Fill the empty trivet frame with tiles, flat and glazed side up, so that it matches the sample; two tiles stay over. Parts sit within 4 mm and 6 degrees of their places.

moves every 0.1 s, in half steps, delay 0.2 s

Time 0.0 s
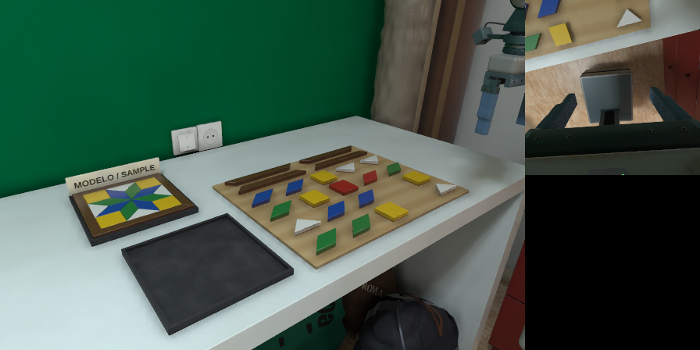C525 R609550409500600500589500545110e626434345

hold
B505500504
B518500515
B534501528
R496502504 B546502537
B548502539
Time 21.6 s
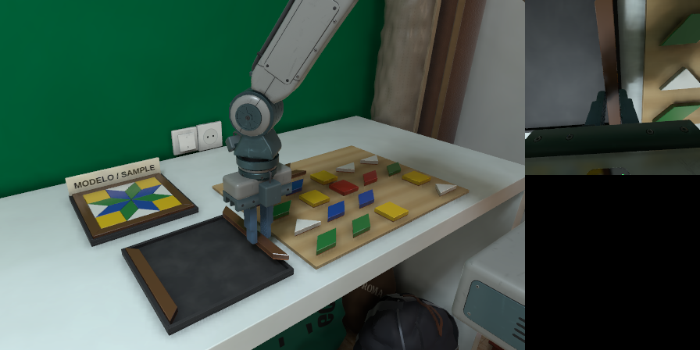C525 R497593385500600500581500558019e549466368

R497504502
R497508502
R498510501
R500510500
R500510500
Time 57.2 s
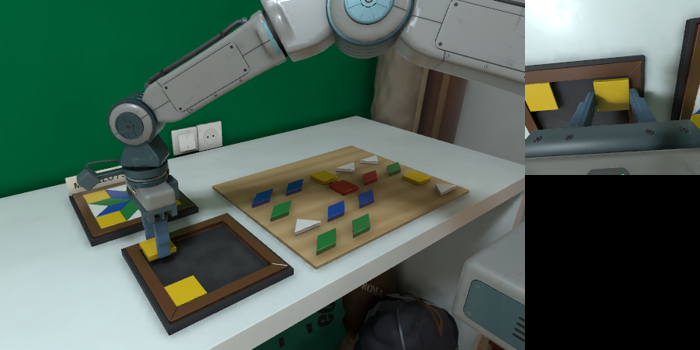C525 R453596381500600500443500582049e533500374

R500502500
hold
R500500500
hold
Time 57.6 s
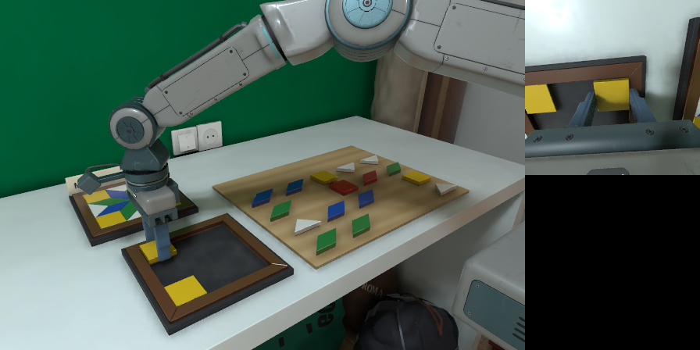C525 R453597381500600500443500582049e532501374

hold
R500500500500500500506
hold
hold
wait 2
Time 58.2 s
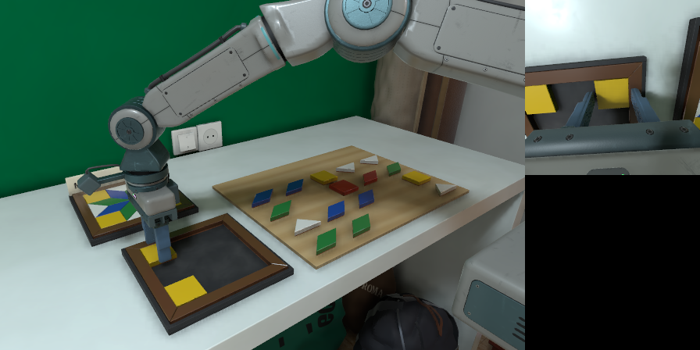C525 R453597381500600500443500582055e532502374

hold
R501486502
R505472503
R518454516
R536448533
R562456558
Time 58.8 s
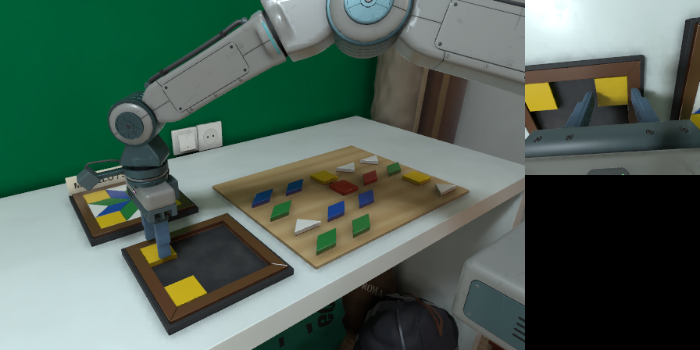C525 R453593382500600500443500582055e534497375

R584474576
R595488588
R600496589500500500505
R598500588
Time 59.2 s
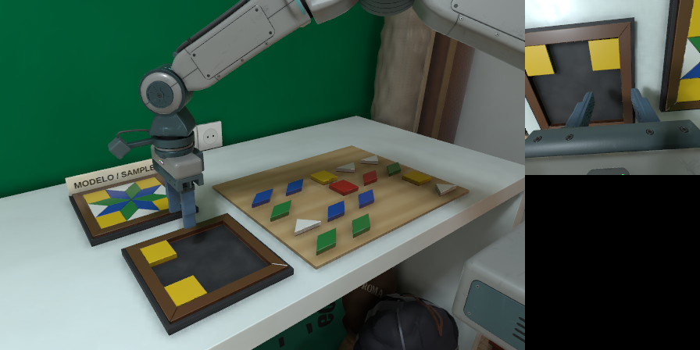C525 R467585395500600500443500582055e545482385

R598500588
R600500589
R600500589499498498500
R598498588
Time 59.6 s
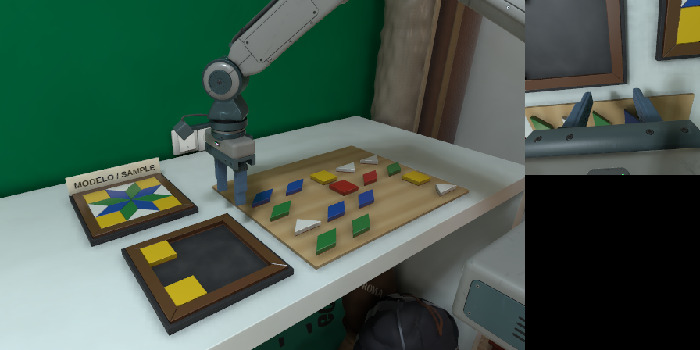C525 R488585414499600500443499582060e559474396

R598500588
R597500589
R594500586
R588500578
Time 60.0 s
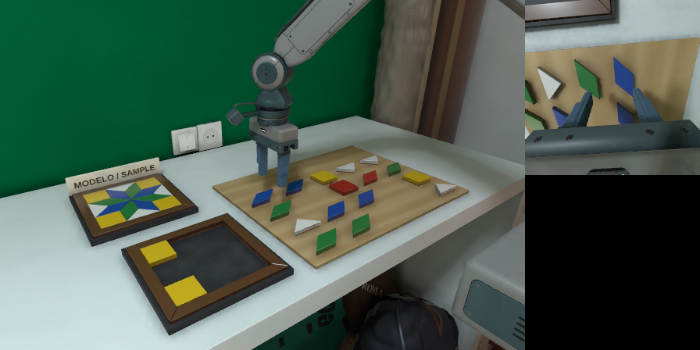C525 R509585433500600500442500581060e572470405

R579498570
R566500560
R557500552
R545500541
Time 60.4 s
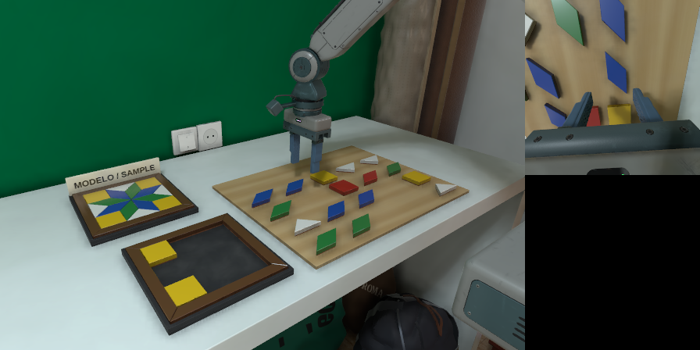C525 R527585450500600500442500581060e583470412

R536500533
R523500523
R514500514
hold
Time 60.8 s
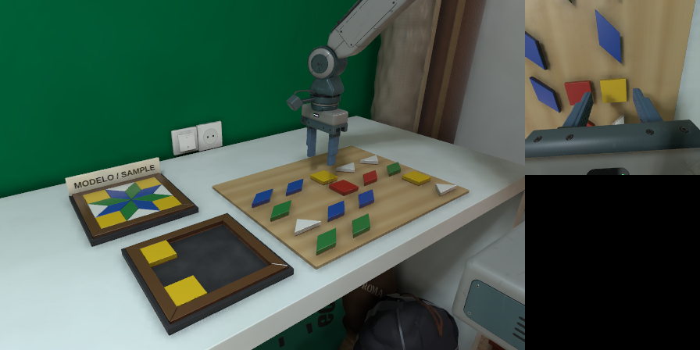C525 R536585458500600500442500581060e588470415

R503500500
hold
hold
R500512500
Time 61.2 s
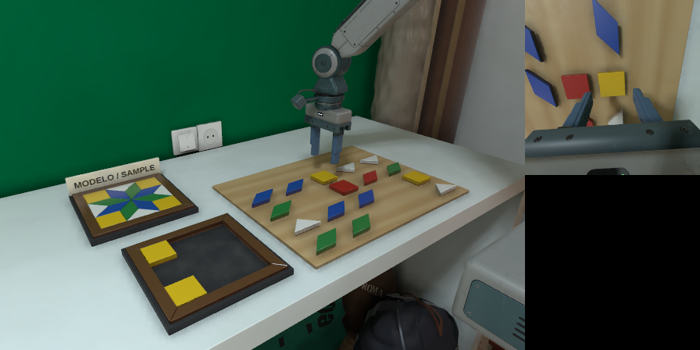C525 R537585459500600500442500581060e589470415

R500526500
R502540499
R502544499
R502540499
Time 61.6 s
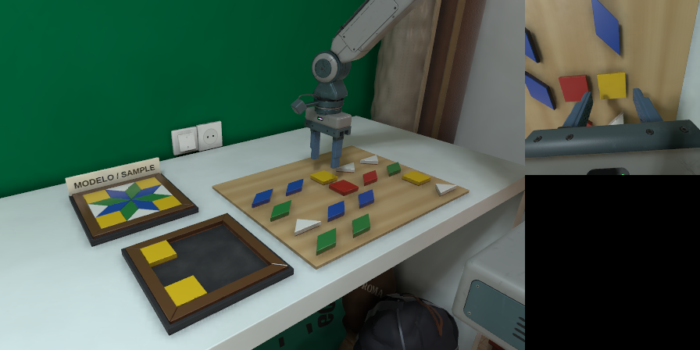C525 R538590459500600500442500582060e588473416

R501532502500500500497
R500520500
R500512500500500500497
R500506500
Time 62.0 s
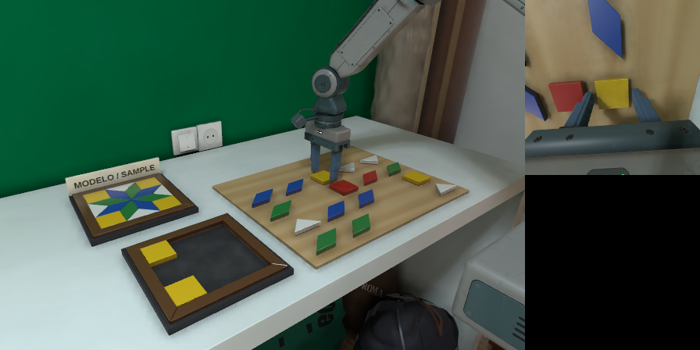C525 R538597459500600500442500582057e586477419

R500502500500500500497
hold
R500500500500500500497
hold
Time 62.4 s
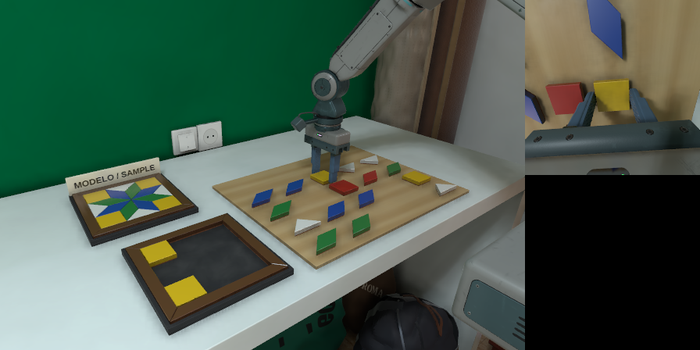C525 R538598459500600500442500582051e586478419

R502500499500500500497
hold
R500498500
R500488500
R498474494
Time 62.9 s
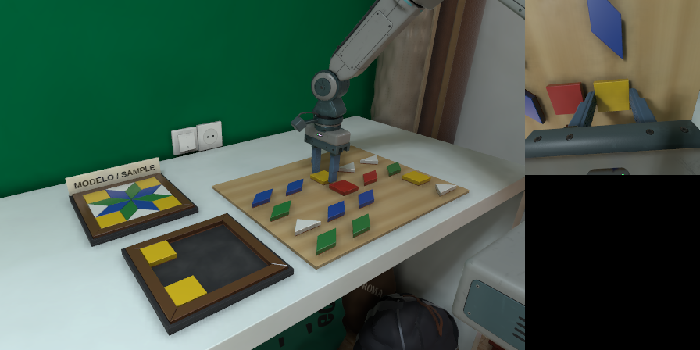C525 R538598459500600500442500582049e586478419

R486464470
R469462443
R455474418
R449488405
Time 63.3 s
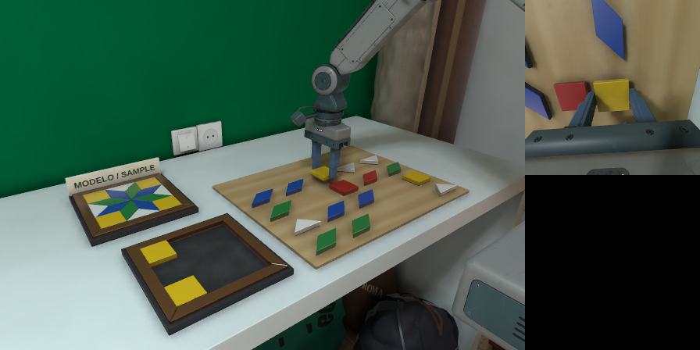C525 R536593455500600500442500582049e585472414

R449496398
R448498396
R448498396
R445500396500502500500
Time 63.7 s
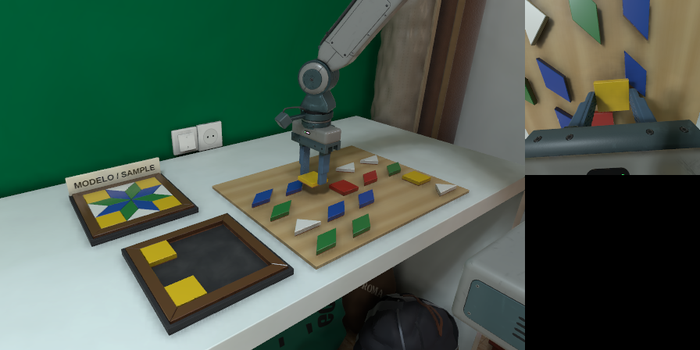C525 R525590434500600500442500582049e576466404

R445500396
R446498397
R449500398
R449500398
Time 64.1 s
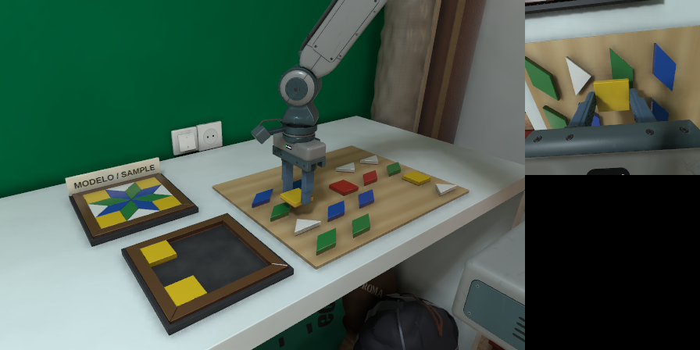C525 R514590412500600500443500582049e567464393

R449500400
R451500406
R458502418
R464506429
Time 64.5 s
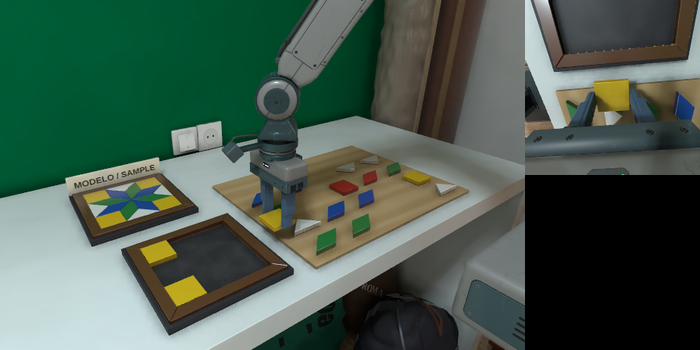C525 R503590390500600500443500582049e558464382

R471508444
R478510459
R486512476
R494512487
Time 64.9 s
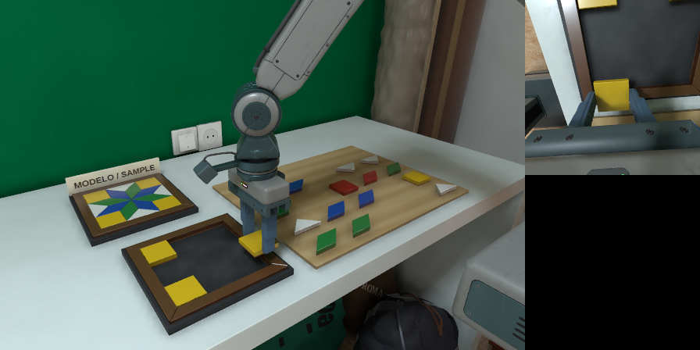C525 R496592376500600500443500582049e552466375

hold
hold
hold
R500502500
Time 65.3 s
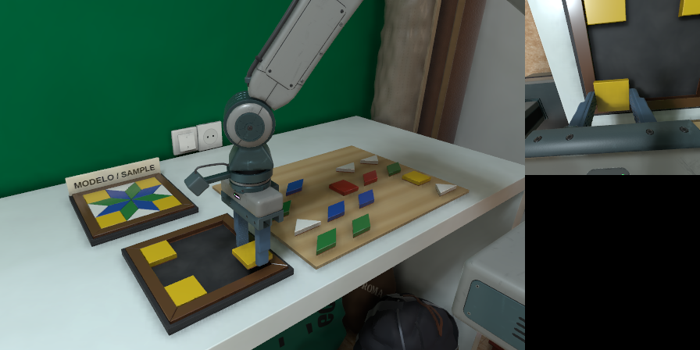C525 R495593373500600500443500582049e551467374

R498506501500498500500
R498508501
R500508500
R500508500
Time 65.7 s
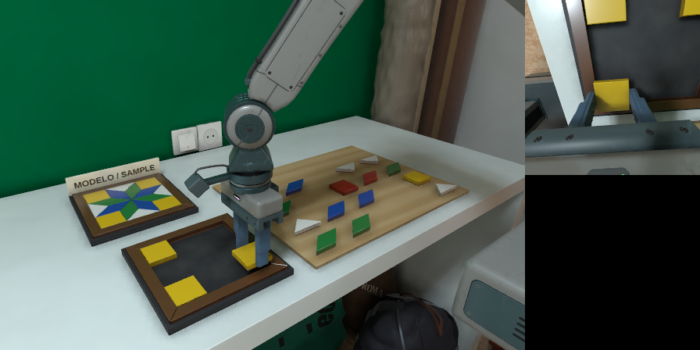C525 R494595374500600500442500582049e550468375

R500510500
R500508500
R500506500
hold
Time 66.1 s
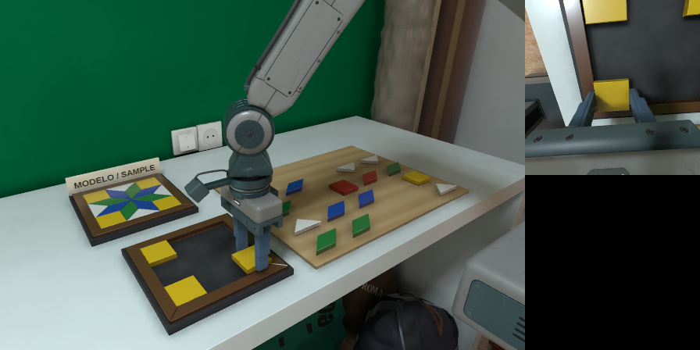C525 R494597373500600500442500582049e549469375

hold
hold
R500500500500500500506
hold
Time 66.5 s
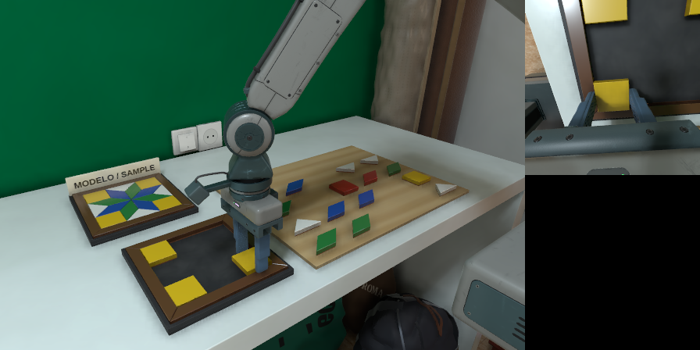C525 R494597373500600500442500582049e549469375

hold
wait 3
R501486502
R505472503
R520454515
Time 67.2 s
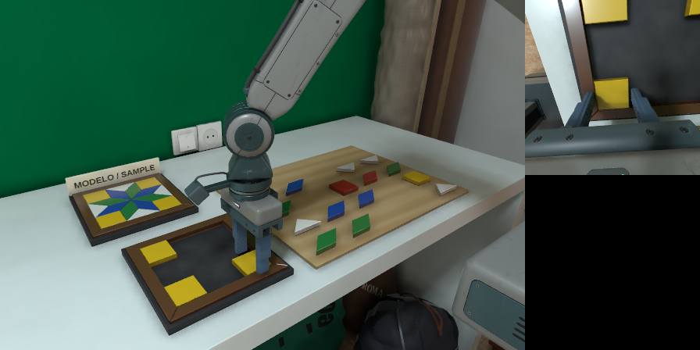C525 R494597373500600500442500582055e549469375

R541446532
R569456555
R593476574
R603492584
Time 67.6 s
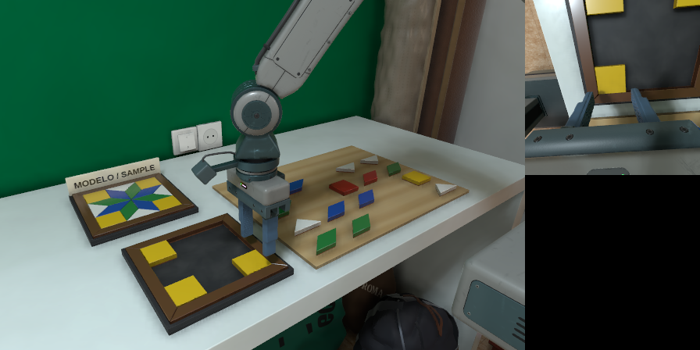C525 R498588377500600500442500582055e556463376

R604498586500502500505
R606500584
R606500584
R606500584
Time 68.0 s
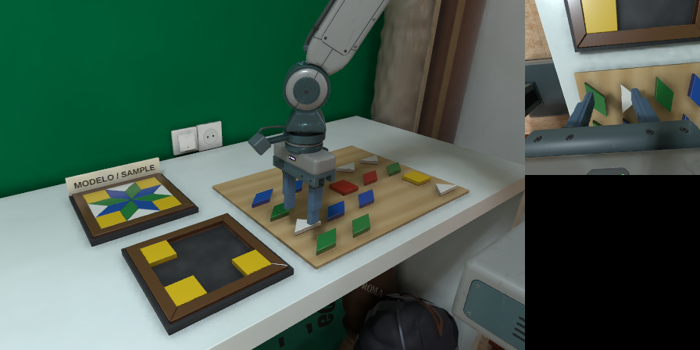C525 R519585394500600500443500582057e570455384

R604500586
R604500586500502500500
R606500584
R605500583
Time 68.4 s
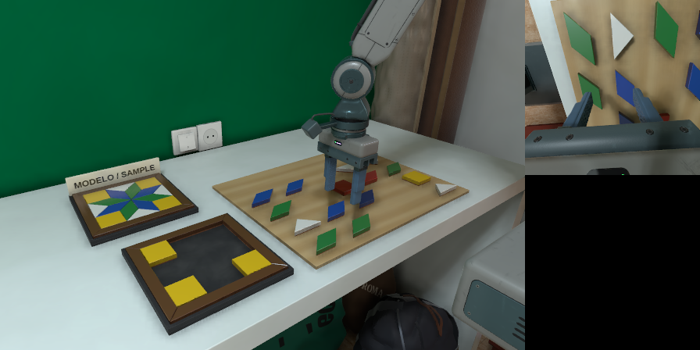C525 R541585412500600500443500582060e584452393

R605500583
R603500584
R602500583499502498500
R594500576
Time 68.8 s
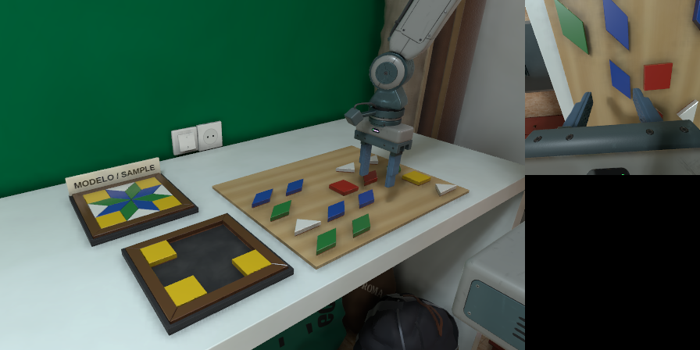C525 R567585433499600500443500582060e604453403

R585500568
R573500559
R563500550
R550500540
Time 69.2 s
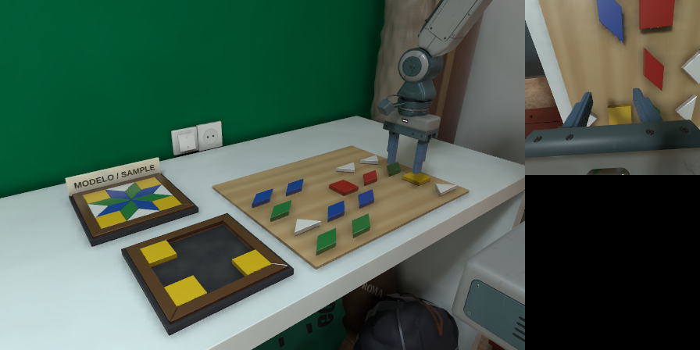C525 R586585449500600499444500583060e617456408

R538498531
R525500521
R516500513
hold
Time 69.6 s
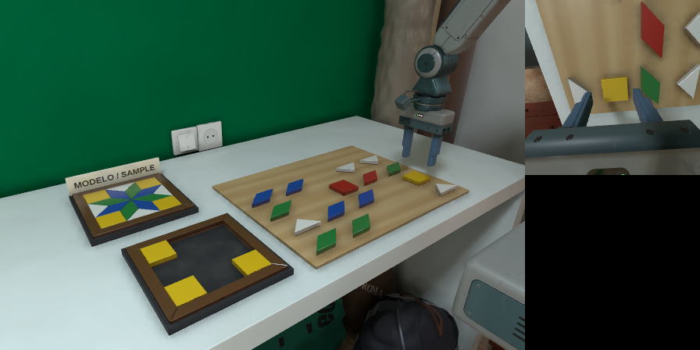C525 R596585457500600500444500583060e623458410

hold
R500500500
hold
R500502500
